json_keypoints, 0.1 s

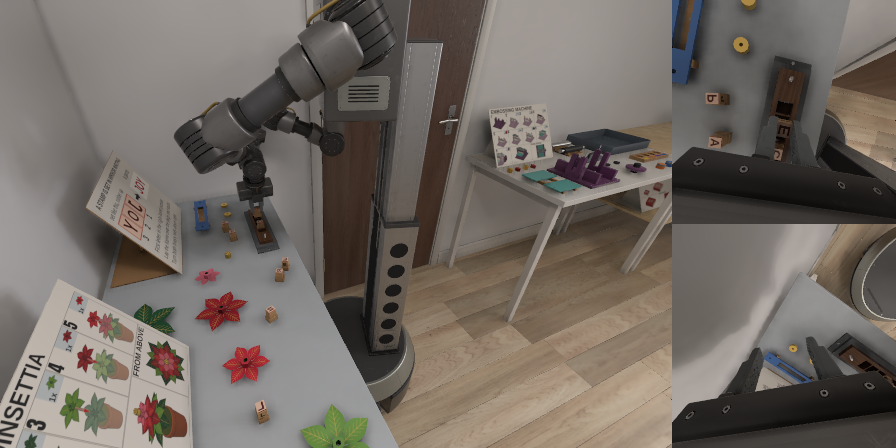R 406 -330 987, 30 -6 -95, -83 47 -29, 60. L 356 -86 879, 9 -33 -94, -96 -28 0, 19. Base. Camera 194 921 1441, -10 -84 -54, -99 11 1
{"right": {"points": [369.8, -322.8, 1101.1, 439.2, -349.0, 998.6, 372.4, -311.5, 975.1]}, "left": {"points": [344.5, -45.4, 991.7, 337.2, -90.9, 879.2, 374.4, -80.1, 879.1]}, "base": [0.0, 0.0, 0.000]}

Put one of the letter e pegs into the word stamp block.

{"right": {"points": [369.9, -323.3, 1100.9, 439.2, -349.5, 998.4, 372.4, -312.0, 975.0]}, "left": {"points": [345.1, -50.0, 975.8, 347.3, -92.4, 863.1, 366.5, -86.7, 863.1]}}
